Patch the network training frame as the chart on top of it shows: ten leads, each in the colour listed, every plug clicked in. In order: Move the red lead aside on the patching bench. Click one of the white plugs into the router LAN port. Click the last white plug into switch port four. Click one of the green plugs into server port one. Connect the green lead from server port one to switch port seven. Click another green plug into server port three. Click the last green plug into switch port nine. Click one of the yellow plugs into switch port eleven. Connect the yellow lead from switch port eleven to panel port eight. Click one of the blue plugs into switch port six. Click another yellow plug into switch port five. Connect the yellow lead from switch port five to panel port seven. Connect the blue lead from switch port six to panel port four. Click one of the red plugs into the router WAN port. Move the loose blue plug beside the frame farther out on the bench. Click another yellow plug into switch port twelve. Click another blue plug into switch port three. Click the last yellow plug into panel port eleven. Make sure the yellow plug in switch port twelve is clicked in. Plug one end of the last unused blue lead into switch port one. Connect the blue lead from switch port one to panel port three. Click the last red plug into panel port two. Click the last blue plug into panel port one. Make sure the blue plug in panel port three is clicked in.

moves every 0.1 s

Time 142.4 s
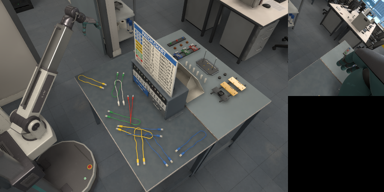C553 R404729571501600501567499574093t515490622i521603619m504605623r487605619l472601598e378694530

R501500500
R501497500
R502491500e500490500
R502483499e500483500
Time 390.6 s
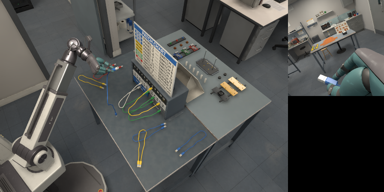C553 R455700449588547509510500401000t517540622i515564622m507532570r492528564l483531556e398694452

R469502544499494501500t501515494i502484496
R468502546500493501500t502518492i503480494
R468502547500493501500t503520491i504477493
R468502547500493501500t503523489i505474492
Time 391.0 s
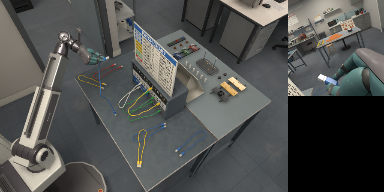C553 R440701469586548517520499402000t518540622i516563622m507532570r492528564l483531556e385694466

R468502547500493501500t503526487i505472490
R468502547500494501500t502527485i505471489
R469504545500494502500t502528484
R474514540500492504500t502528485
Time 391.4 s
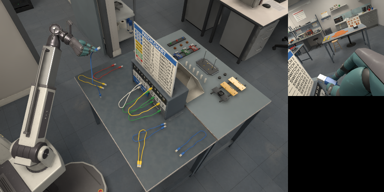C553 R425703490583550524528500404000t519541622i517563622m507532570r492528564l483531556e371694481

R481526531499492505500
R495540513497493507500
R508551497497493509500
R515554488497493510500
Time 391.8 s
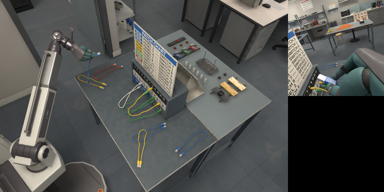C553 R423722494574559531539499408000t519540622i517563622m507532570r492528564l483531556e368705483

R516554487496494510500
R520552487496495509500
R526549486497496508500
R531546484497496508500
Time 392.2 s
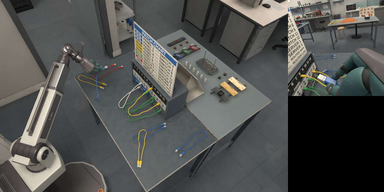C553 R433745488564569532545500411000t519540622i517563622m507532570r492528564l483531556e377721474

R534544483497496507500
R535543484497497506500
R535543485497497506500
R536544487497496506500
